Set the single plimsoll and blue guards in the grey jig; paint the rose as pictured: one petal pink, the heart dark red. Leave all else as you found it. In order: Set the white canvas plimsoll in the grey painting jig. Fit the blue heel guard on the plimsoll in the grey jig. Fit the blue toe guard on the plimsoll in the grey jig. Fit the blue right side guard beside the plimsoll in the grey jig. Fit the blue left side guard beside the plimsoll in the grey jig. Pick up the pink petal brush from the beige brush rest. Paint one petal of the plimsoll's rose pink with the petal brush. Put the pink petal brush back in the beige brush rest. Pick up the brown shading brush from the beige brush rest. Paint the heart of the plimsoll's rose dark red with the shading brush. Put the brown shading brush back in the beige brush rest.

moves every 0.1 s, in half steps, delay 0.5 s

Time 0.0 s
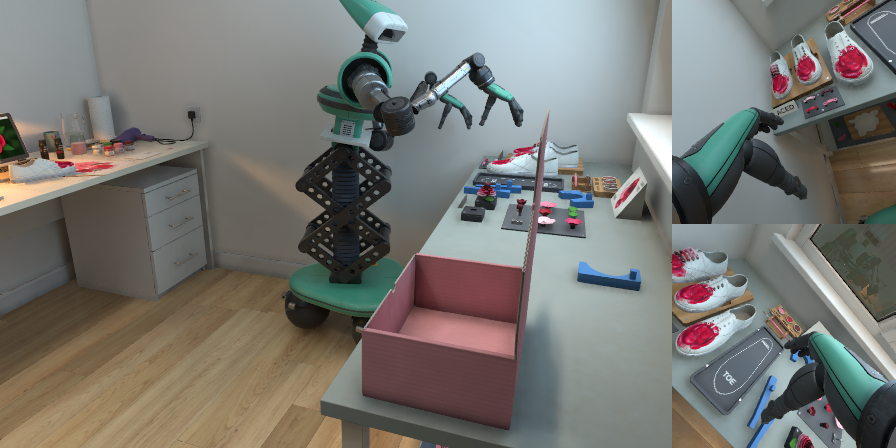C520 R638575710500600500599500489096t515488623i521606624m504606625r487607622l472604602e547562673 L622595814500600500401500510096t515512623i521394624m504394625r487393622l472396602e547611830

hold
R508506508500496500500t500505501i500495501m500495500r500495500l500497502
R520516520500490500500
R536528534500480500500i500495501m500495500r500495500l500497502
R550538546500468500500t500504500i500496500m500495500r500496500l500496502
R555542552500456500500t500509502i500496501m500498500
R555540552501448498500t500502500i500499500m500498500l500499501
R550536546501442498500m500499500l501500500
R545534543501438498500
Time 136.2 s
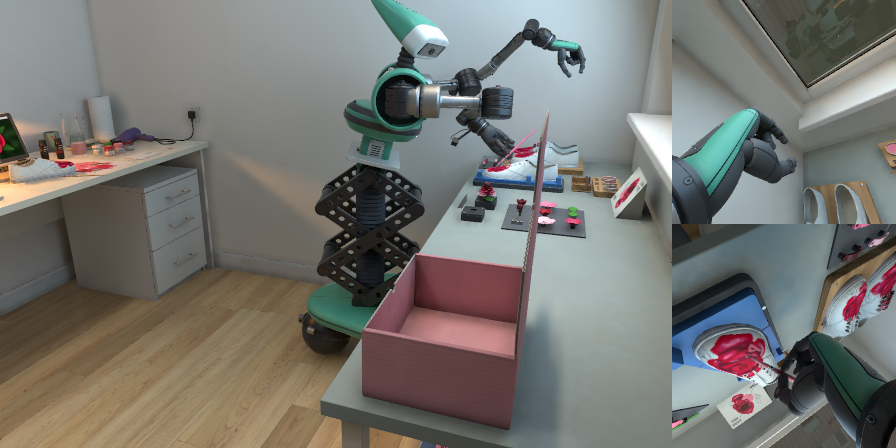C520 R656607727546525415559563551000t517535606i519553608m507543567r490542559l478540554e624555676 L716538757534594496407535511014t515473624i515433625m506457574r490460566l479461560e634552815

R512484534504502499500
R548480523509506498500
R585482498516510494500
R608484475523514490500t501503499i501496497
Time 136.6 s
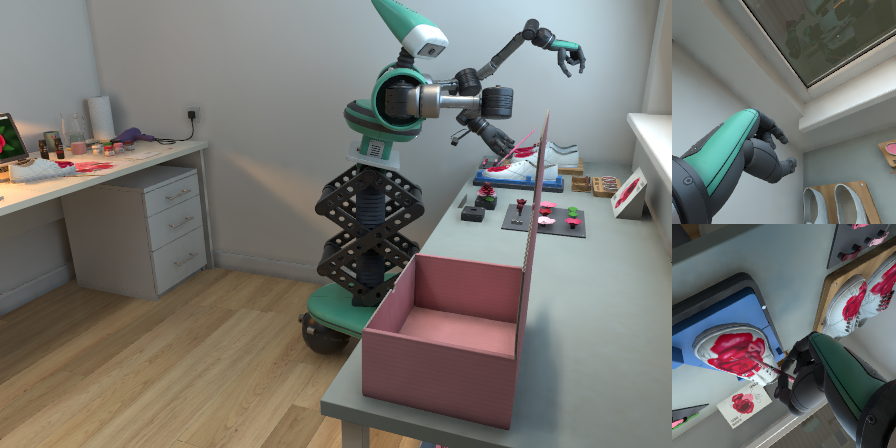C520 R656606727546525415559563550000t517535606i519553608m507543567r490542559l478540554e624554676 L716538757534594496407535511014t515473624i515433625m506457574r490460566l479461560e634552815

R617486456533520484500t501504499i501495497m500501499e494496459
R611488449541526478500t501504498i501495496m500501498r500500499l501501499e493500457
R598490443545528472500t500505498i501494496m500500497r500501498l501501498
R586494442543528470500t501506498m500500497r500501497
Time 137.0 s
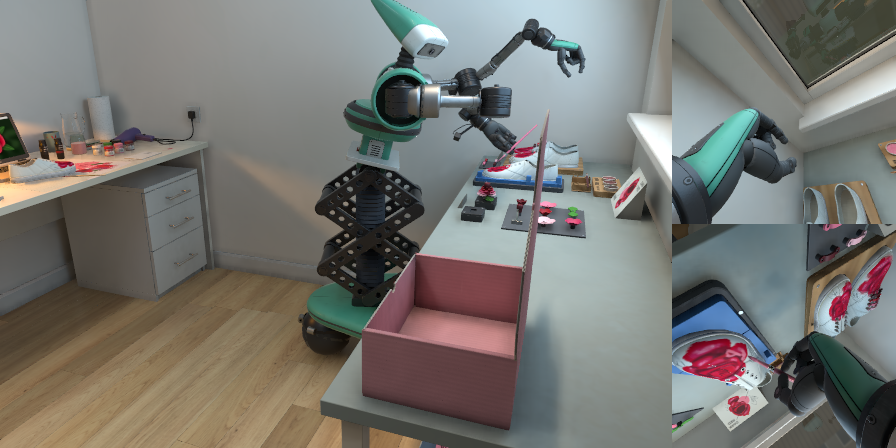C520 R661603733544529415561561551000t517535606i519553608m507543567r490542559l478540554e624554681 L716538757534594496407535511014t515473624i515433625m506457574r490460566l479461560e634552815

R575496443541530469500m500501498l500501498
R568500446542530468500
R566504445541530463500t500506497m500501499
R566508445537530462500e490520477
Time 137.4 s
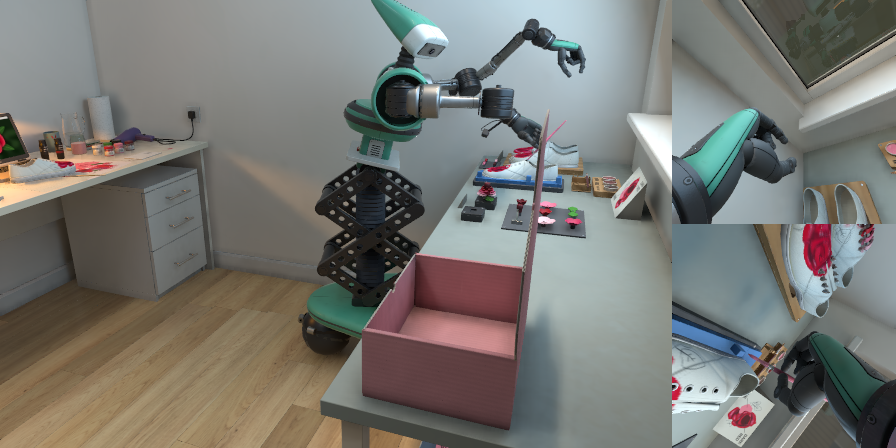C520 R684601724534545417576539552000t518535607i519553608m507544566r490542559l478541553e623554674 L716538757534594496407535511014t515473624i515433625m506457574r490460566l479461560e634552815

R573512443535528462500e494520490
R584516439533528461500e498526501
R592520442526524465500e503528519
R593524446520518472500e507524535
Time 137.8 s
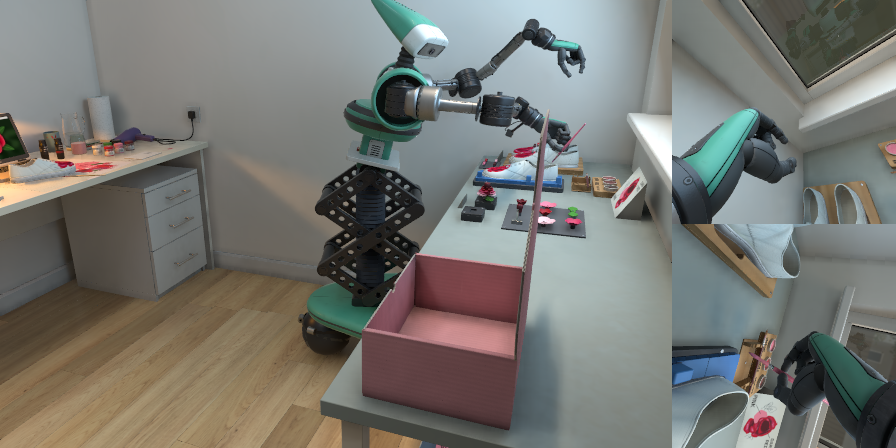C520 R700602713529562427591506541000t518535607i519553608m507545563r490543556l478542551e621558666 L716538757534594496407535511014t515473624i515433625m506457574r490460566l479461560e634552815

R582522455514512479500
R565522465508508486500
R538526481
R516530494
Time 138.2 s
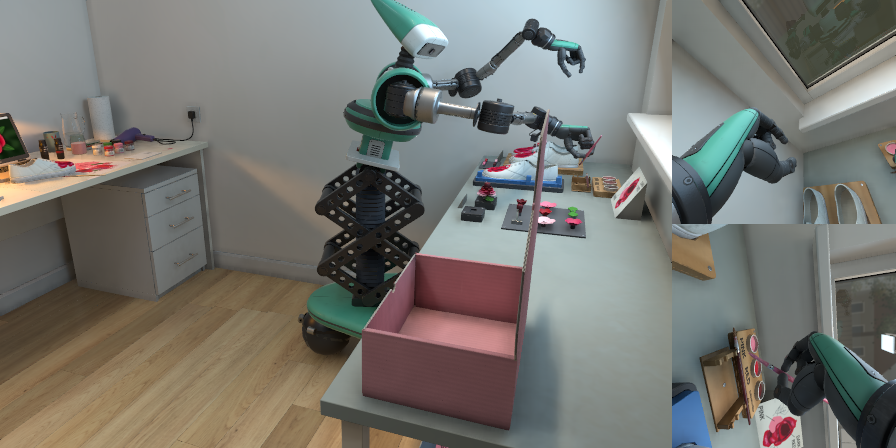C520 R716605701532571437595473518000t518535607i519553608m507545563r490543556l478542551e620563664 L716538757534594496407535511014t515473624i515433625m506457574r490460566l479461560e634552815

R502530501t500505497
R498528501t500503498i501496497
R500524500t500502499i501497498m500499502r500499501l501499501
R500524500m500499503r500499502l501499502
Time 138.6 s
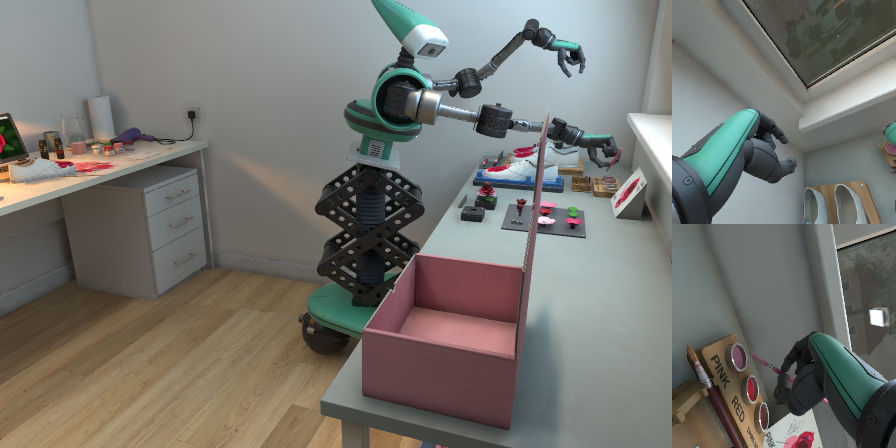C520 R732610692535572440592461506000t518535607i519553608m507545563r490543556l478542551e621567673 L716538757534594496407535511014t515473624i515433625m506457574r490460566l479461560e634552815

R499516502m500499503r500499503
Rm500500502l500499502
hold
hold
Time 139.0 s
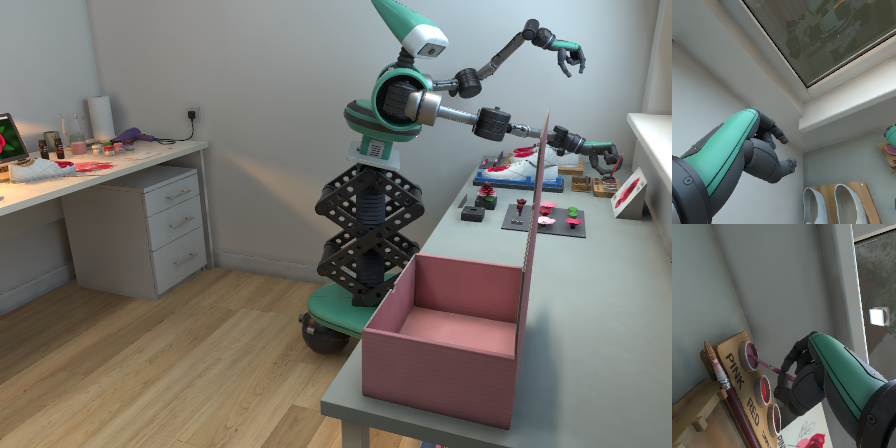C520 R733616692536572440591460507000t518535606i519553608m507545563r490543556l478542551e621570676 L716538757534594496407535511014t515473624i515433625m506457574r490460566l479461560e634552815

hold
hold
R499480498
R496458501
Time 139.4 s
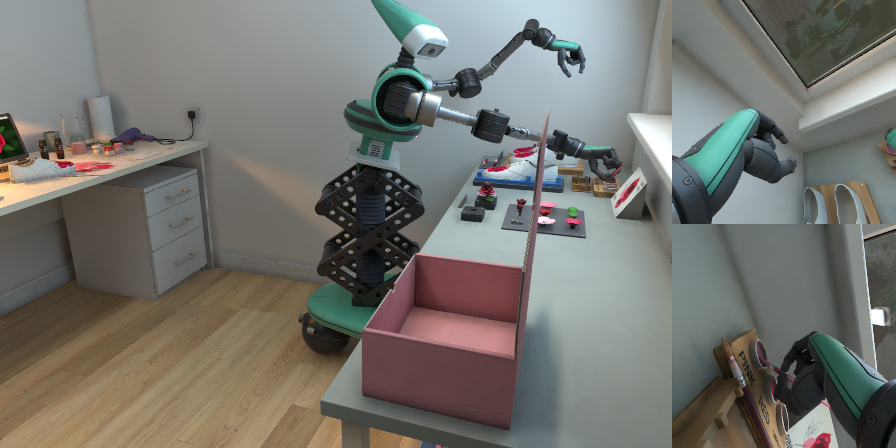C520 R733619692536572440591460507000t518535607i519553608m507544566r490542559l479540554e621572678 L716538757534594496407535511014t515473624i515433625m506457574r490460566l479461560e634552815

R481444509498498499500e501472463
R460444518497496503500e496470451
R429454533491490512500t500503499m500499501e492472444
R407464548486486523500t500504498i500496497e489474447
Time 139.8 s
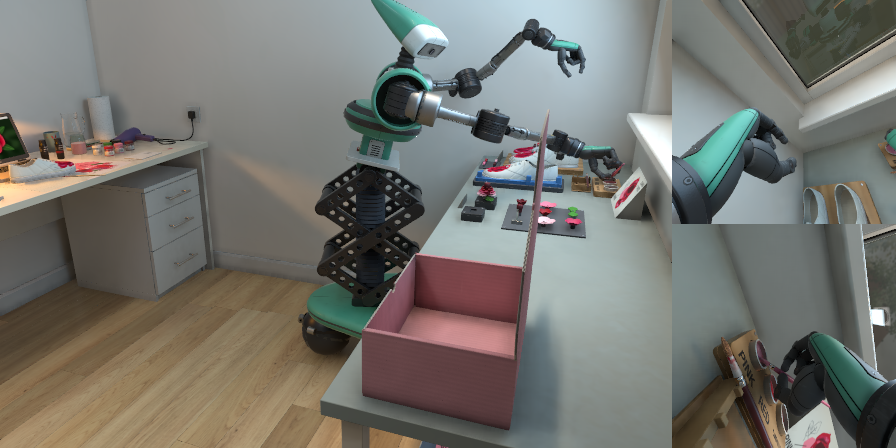C520 R733619692536572440591460507000t518535607i519553608m507544566r490542559l478540554e621572678 L716538757534594496407535511014t515473624i515433625m506457574r490460566l479461560e634552815

R398476556477478531500m500500499r500500499l500501499e494476461
R404480557469474537500t500505498i501495497m500501498r500501498e499472479
R417486557465472538500m500500497l501501498e504472499
R427490555463472538500t500506497i501494496m500501498r500501498l500501498e507472512
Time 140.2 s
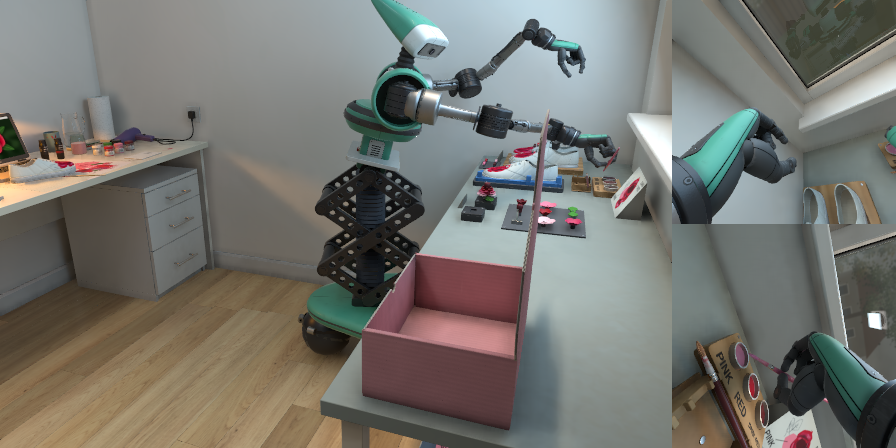C520 R727608695536571440592461510000t518535607i519553608m507544566r490542559l478540554e621567671 L716538757534594496407535511014t515473624i515433625m506457574r490460566l479461560e634552815

R432492554461470537500m500501498r500501498
R434496555460470535500
R431500556460470533500
R426504555459472531500
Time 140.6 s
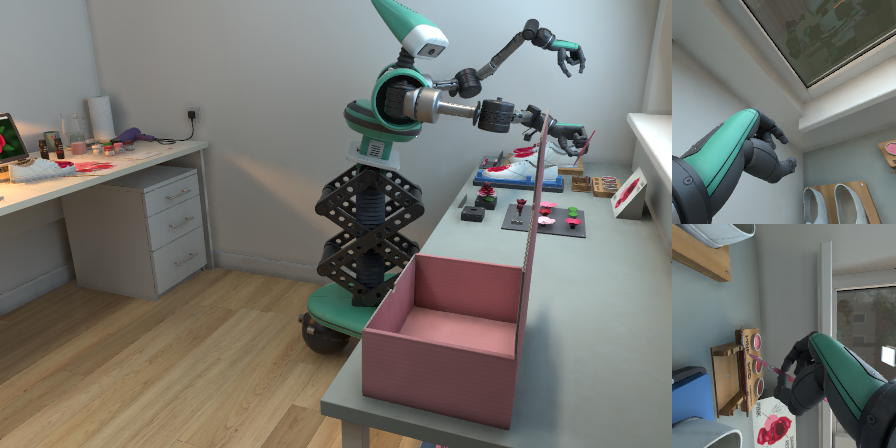C520 R707603706532567433594485530000t518535607i519553608m507544565r490542558l478541553e619562662 L716538757534594496407535511014t515473624i515433625m506457574r490460566l479461560e634552815

R415506556457472528500e511482544
R402508557457472524500
R393508552462476519500
R391512546469482515500
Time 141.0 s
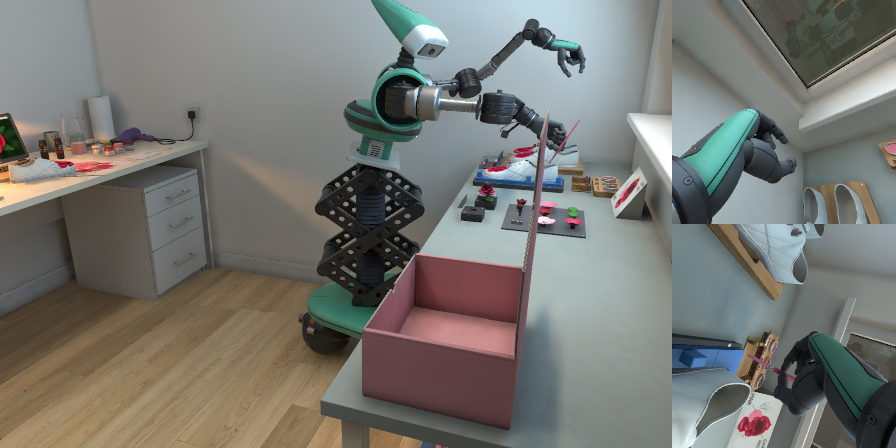C520 R693601717532554422585520549000t518535607i519553608m507545563r490543556l478542551e621557666 L716538757534594496407535511014t515473624i515433625m506457574r490460566l479461560e634552815

R400512534479488511500
R414512521486492507500e503504530
R436512508
R459508499
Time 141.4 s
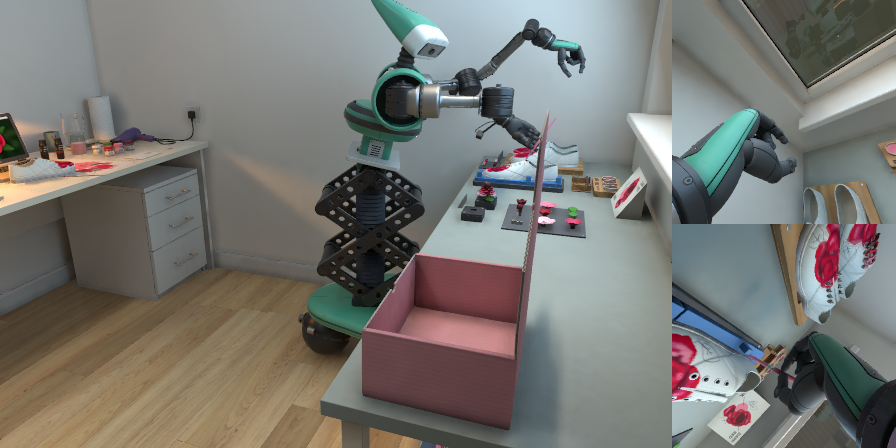C520 R675602728541535416567551554000t518535606i519553608m507545563r490543556l478542551e623554674 L716538757534594496407535511014t515473624i515433625m506457574r490460566l479461560e634552815

R481506495
R495502497t500504498i501496497
Rt500502499i501497498m500499501r500499501l501500501
Rm500499502r500499502l501499502
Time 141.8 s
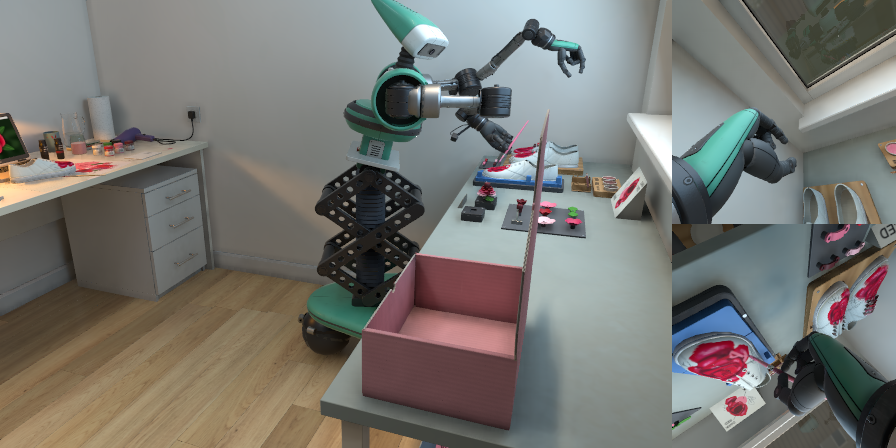C520 R655604735547526416558563552000t518535606i519553608m507545563r490543556l478542551e624555682 L716538757534594496407535511014t515473624i515433625m506457574r490460566l479461560e634552815

R501498498m500499503
R506500487500502500500r500499502
R512502476500504500500
R515504475
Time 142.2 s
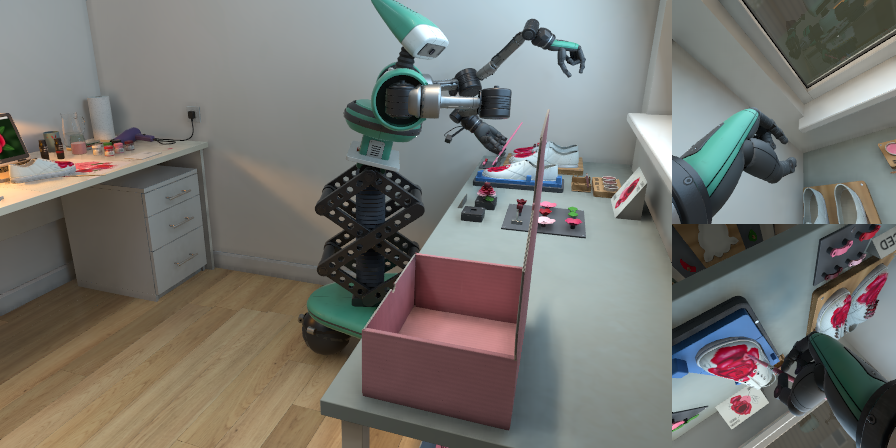C520 R651605734547526415559563551000t518535606i519553608m507545563r490543556l478542551e624555682 L716538757534594496407535511014t515473624i515433625m506457574r490460566l479461560e634552815

R512504478
R508504484
R507504487
R512504495497500503500
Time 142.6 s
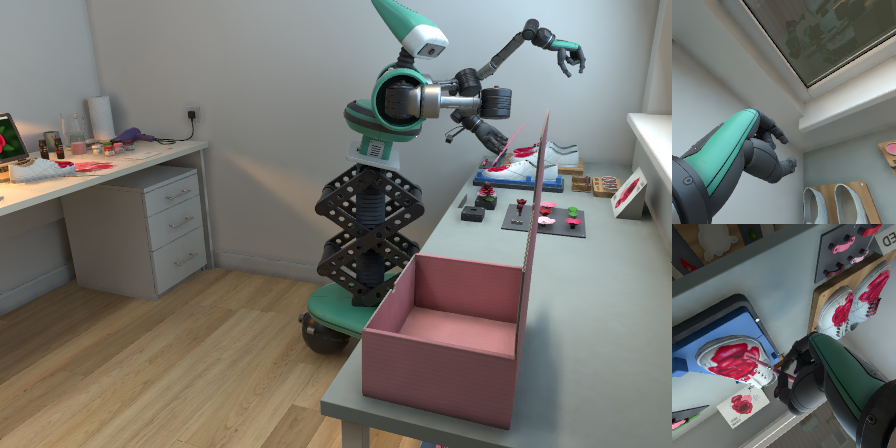C520 R652605732546526415559563551000t518535606i519553608m507544566r490542559l479541553e624555681 L716538757534594496407535511014t515473624i515433625m506457574r490460566l479461560e634552815

R514504502491500504500
R507510512481500508500
R499514518477502508500m500500501l500500501
R502510515481502508500t501503499
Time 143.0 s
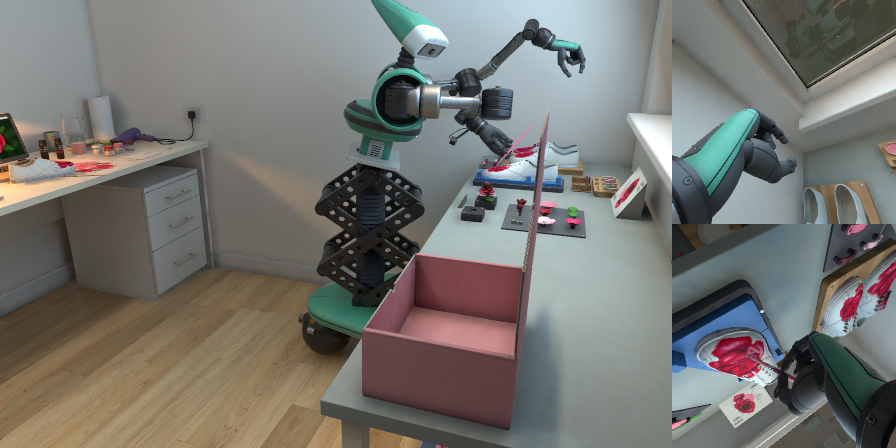C520 R655606728545526415560563550000t518535606i519553608m507544566r490541559l479541553e624555677 L716538757534594496407535511014t515473624i515433625m506457574r490460566l479461560e634552815

R511504505490500506500t501504498i500496497m499500500
R517500498i500496498m500500499r500501499l500500499
R518498494t501503499i500497498
R516498494501500498500r499500500l501500500
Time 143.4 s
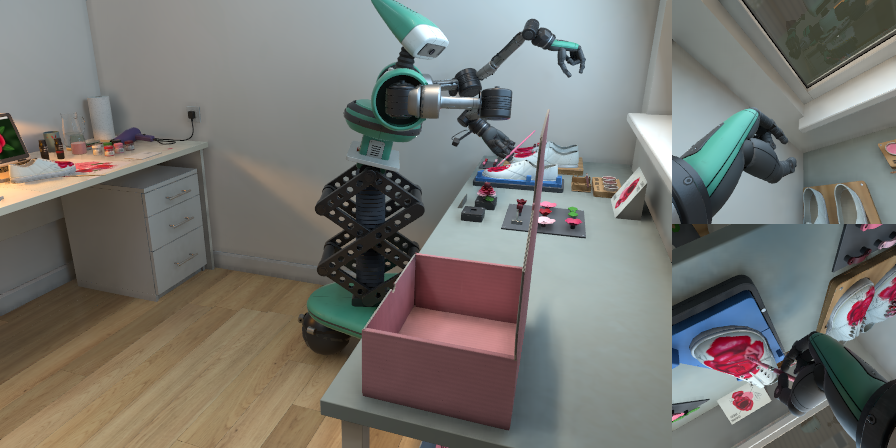C520 R657608729544520412557569544000t517535606i519553608m507544566r490541559l479541553e624556680 L716538757534594496407535511014t515473624i515433625m506457574r490460566l479461560e634552815

R514496495503500497500m500500501
R510494492507500496500
R509492490509498496500r500500501
R509492490511498497500
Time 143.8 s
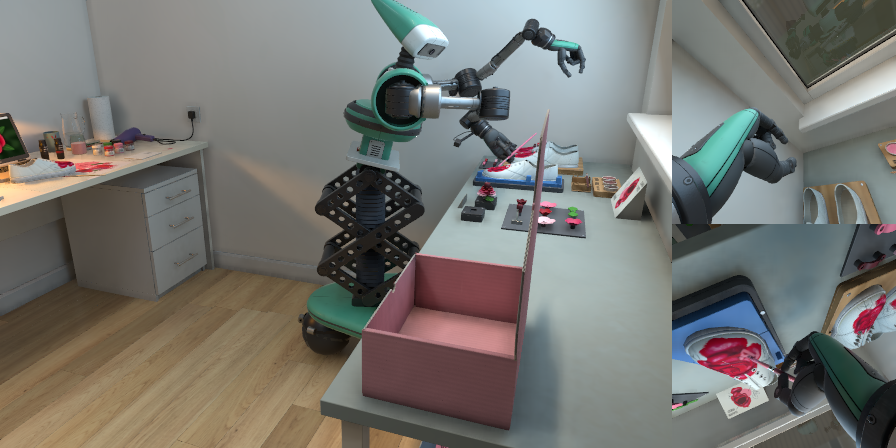C520 R659609730543515411555574539000t517535606i519553608m506544566r490542559l478541554e624557685 L716538757534594496407535511014t515473624i515433625m506457574r490460566l479461560e634552815

R508492492511500497500
R508492492510500494500
R508494492507498496500
R503496495505498497500e499490489
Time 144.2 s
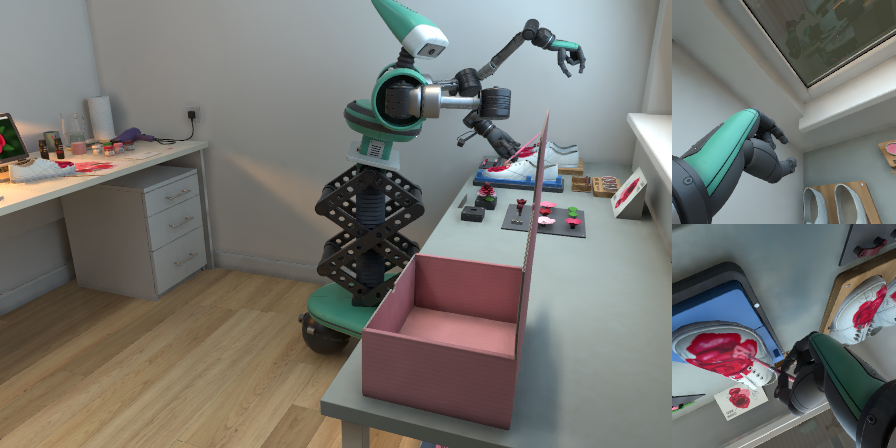C520 R662608729543517411556572541000t517535606i519553608m507544567r490542559l479541554e624556683 L716538757534594496407535511014t515473624i515433625m506457574r490460566l479461560e634552815

R501498498
hold
hold
R502506507493502504500
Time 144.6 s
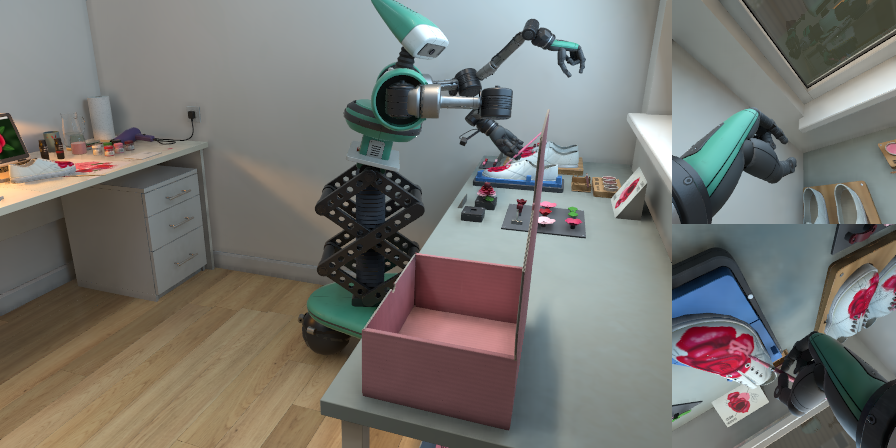C520 R664607727544523413558566547000t517535606i519553608m507544567r490542560l479541554e624555678 L716538757534594496407535511014t515473624i515433625m506457574r490460566l479461560e634552815

R505510512486502507500
R507512514481502508500i501496498
R505512512481502508500i501496497r500500499
R494508509488500507500t501504499i501495497m500500499l500500499
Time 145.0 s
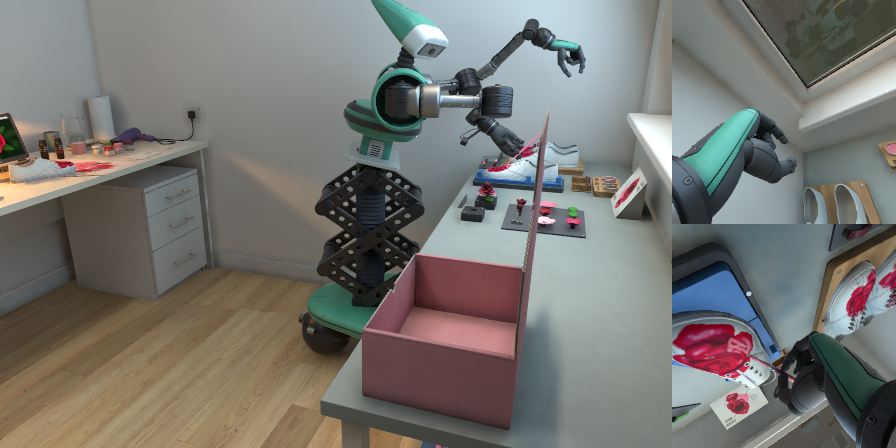C520 R664606726545524414558565548000t517535606i519553608m507544567r490542560l479541554e624554677 L716538757534594496407535511014t515473624i515433625m506457574r490460566l479461560e634552815

R482502506495500503500t501505498m500500498r500501498
R476500504t501504498m500500497r500501498l500501498
R478500505t501502499i501497498m500500499l500500499
R478500505m500500501r500500501l501500500
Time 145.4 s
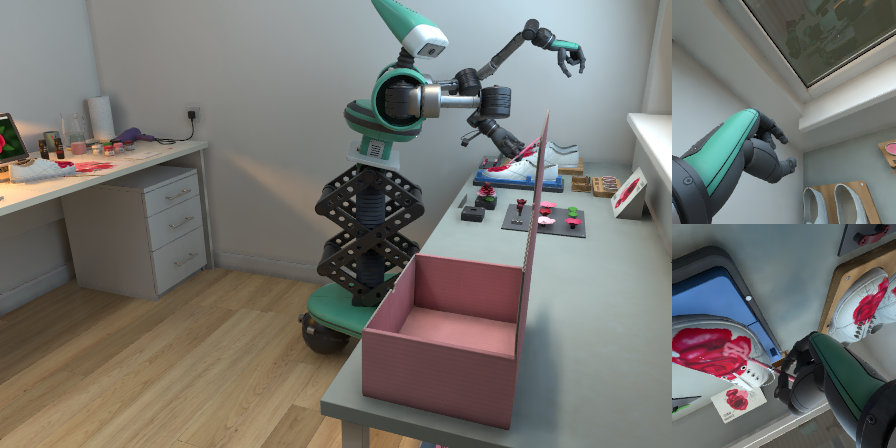C520 R665608729542517411556573540000t517535606i519553608m507544567r490542560l479541554e624555682 L716538757534594496407535511014t515473624i515433625m506457574r490460566l479461560e634552815

R479502503l501499501
R479502503m500500502r500499502l501500502
R480502505
R491510512488498507500e497522520
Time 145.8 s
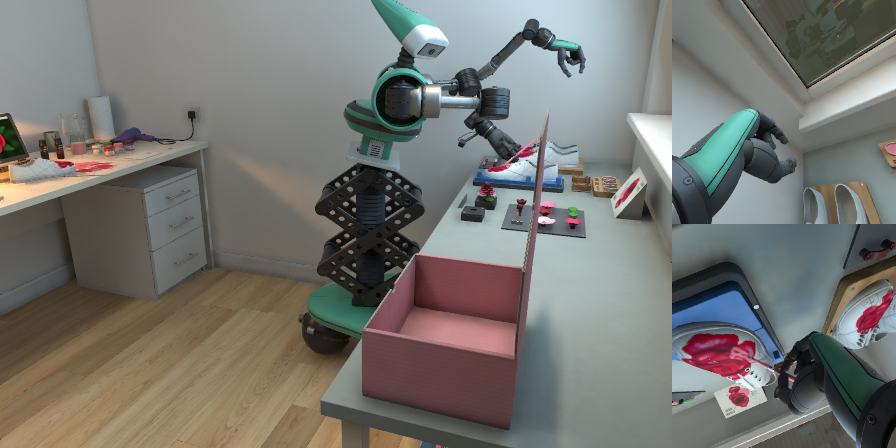C520 R662609730542514410554575537000t517535606i519553608m507544565r490543558l478541552e624556686 L716538757534594496407535511014t515473624i515433625m506457574r490460566l479461560e634552815

R506518516477496517500e496540532
R516514510482496514500i500496497e496534522
R520504501t501503499e497522503
R521496497t501504499i501495497m500500499r500500499l500500499e497512495
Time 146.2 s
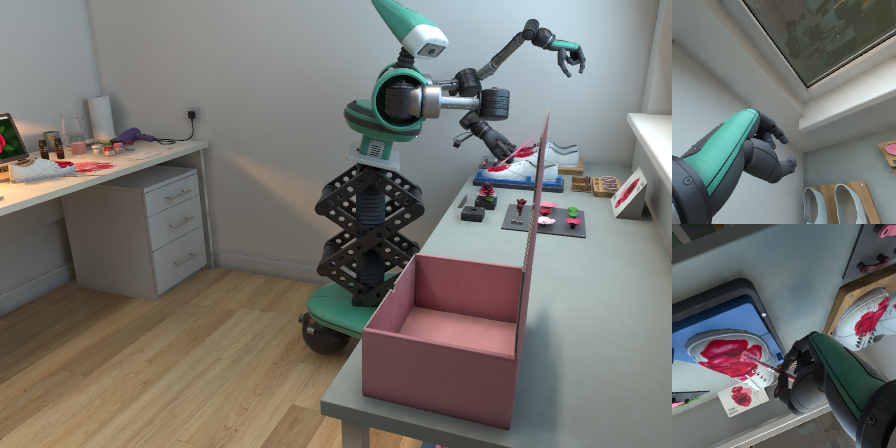C520 R658609730542514410554575537000t518535606i519553608m507544566r490542559l479541554e624557686 L716538757534594496407535511014t515473624i515433625m506457574r490460566l479461560e634552815

R518498494500500500500i501496497m500500498r500501498l500500498e497510495
R518498496t501502499i501497498m500500499r500500499l500500499e499510496
R520498495e499510496
R520500495m500500501r500500501l500500501e499512496
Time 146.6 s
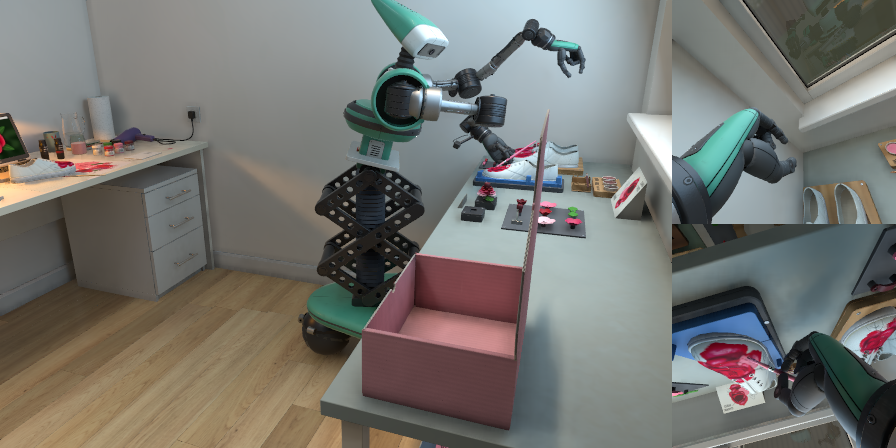C520 R659612733543507410547583529000t517535606i519553608m507544567r490542560l479541554e624563691 L716539757534594496407535510014t515473624i515433625m506457574r490460566l479461560e634552815

R518500494r500500501e497510495
R511500497e499508498
hold
hold
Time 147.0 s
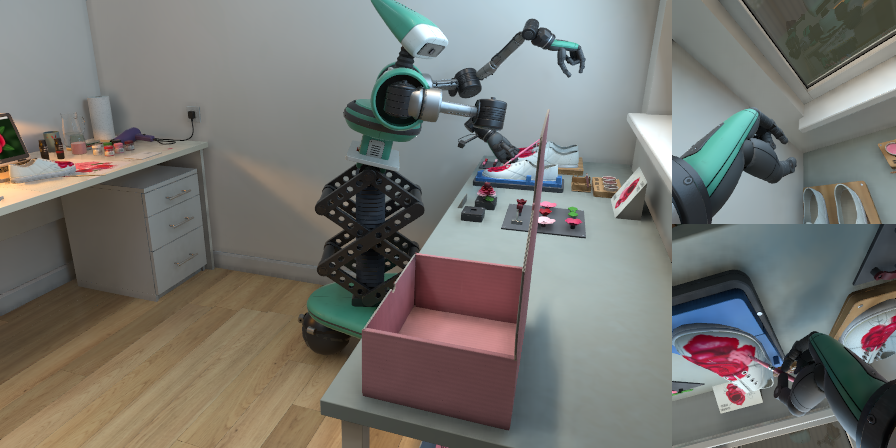C520 R663611732543508410547583529000t518535606i519553608m507544565r490542558l478541553e623565690 L716538757534594496407535511014t515473624i515433625m506457574r490460566l479461560e634552815

hold
R497490495504502493500
R496484491509504488500
R494488492
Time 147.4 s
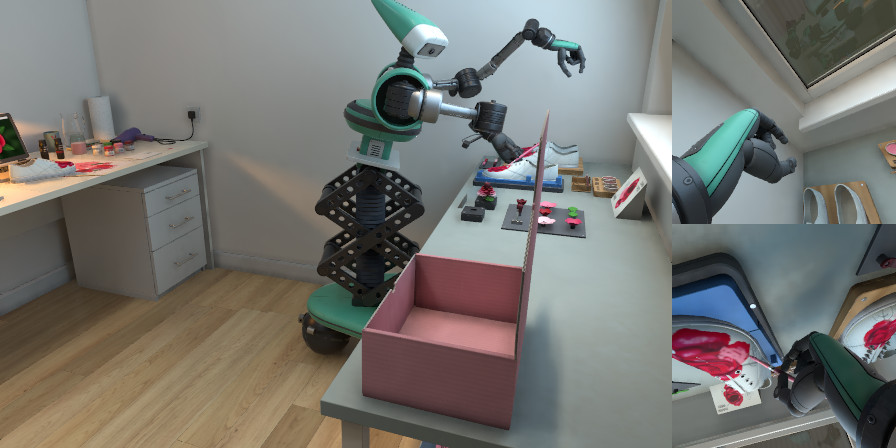C520 R666612731543508410547583529000t518535606i519553608m507544566r490542559l478541554e623567689 L716538757534594496407535511014t515473624i515433625m506457574r490460566l479461560e634552815

R490496497501502498500
R489500503
R488502505
R486502505498500501500
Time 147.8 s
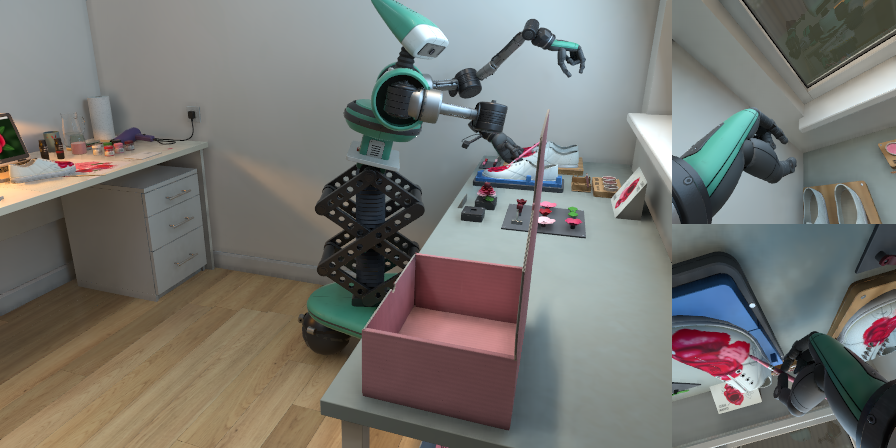C520 R666610731542508410550581531000t518535606i520553608m507544566r490542559l478541554e623567688 L716538757534594496407535511014t515473624i515433625m506457574r490460566l479461560e634552815

R484502504496500501500e502494509
R484502504e502486509
R484502504498500501500e502482509
R484502504e502484507
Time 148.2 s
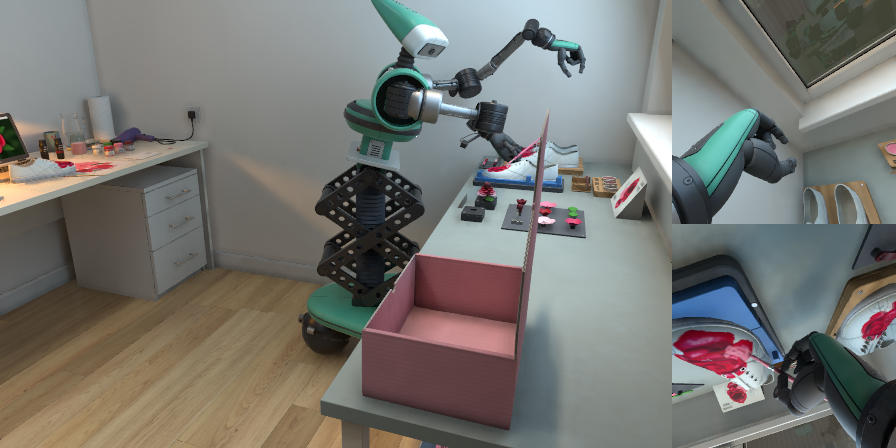C520 R664610730541508409552580531000t518535606i520553608m507544566r490542559l478541554e623567687 L716538757534594496407535511014t515473624i515433625m506457574r490460566l479461560e634552815

R484504504499498504500e503492505
R487508509497492512500e499508502
R492514514497488520500e496522501
R503512511497490518500e494522498
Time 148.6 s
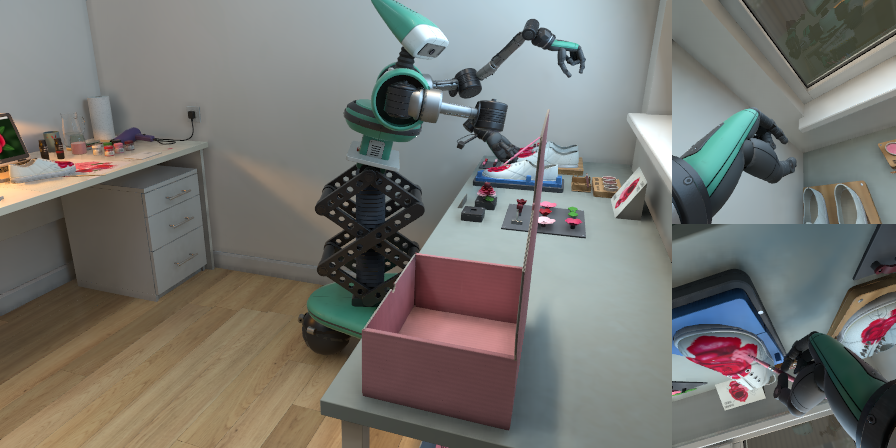C520 R661610731541507409552580530000t518535606i520553608m507544566r490542559l478541554e623566688 L716538757534594496407535511014t515473624i515433625m506457574r490460566l479461560e634552815

R516508502497494512500i500496498m500500501e497516497
R521502497t500503499e497512495
R519500497t500502500e497512495
R518496496501500498500e497510495
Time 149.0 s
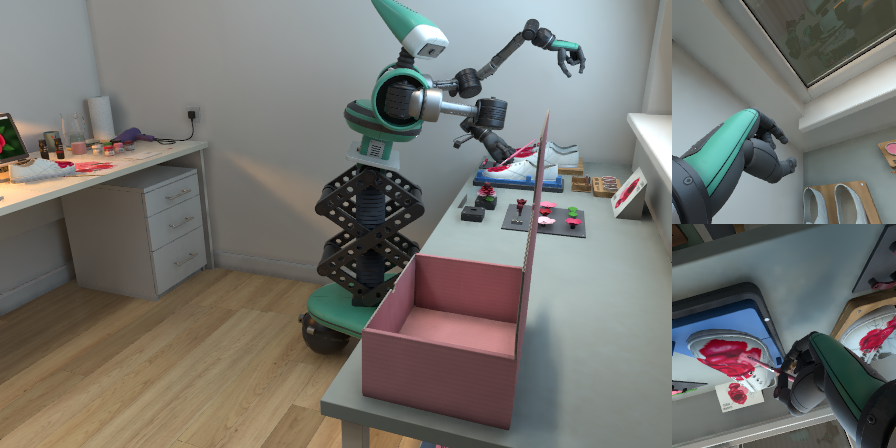C520 R659612733545508411545584530000t518535606i520553608m507544566r490542559l478541554e623565690 L716538757534594496407535511014t515473624i515433625m506457574r490460566l479461560e634552815

R516498494e497510495
R516498494501500498500i501497498
R516498494t501503499
R511498497501500498500
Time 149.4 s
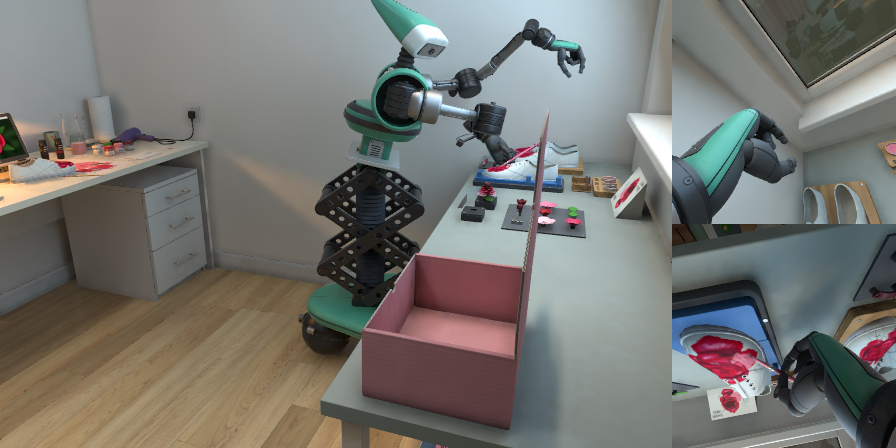C520 R662613734547510412538588530000t518535606i519553608m507544567r490542559l478541554e622569689 L716538757534594496407535511014t515473624i515433625m506457574r490460566l479461560e634552815

hold
hold
hold
R489498520e498512516
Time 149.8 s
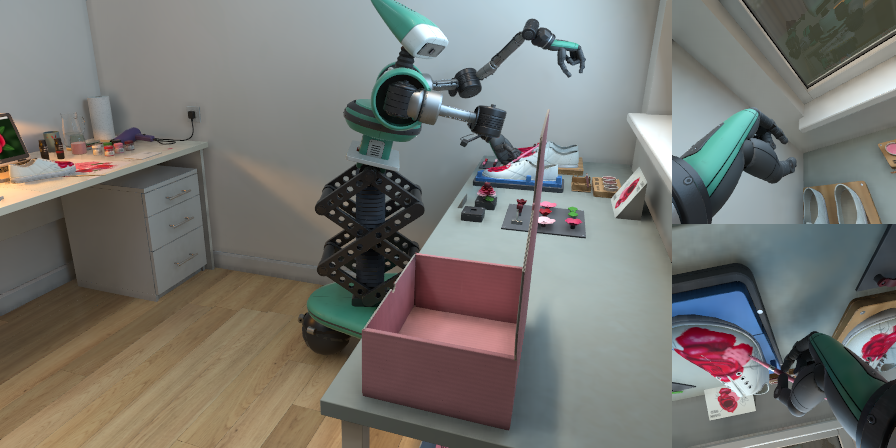C520 R665613733547510412539587530000t518535606i519553608m507544567r490542559l478541554e622570689 L716538757534594496407535511014t515473624i515433625m506457574r490460566l479461560e634552815

R483492533502502501500e496514530
R504476524505504497500
R535458501510506494500
R565446472519512491500
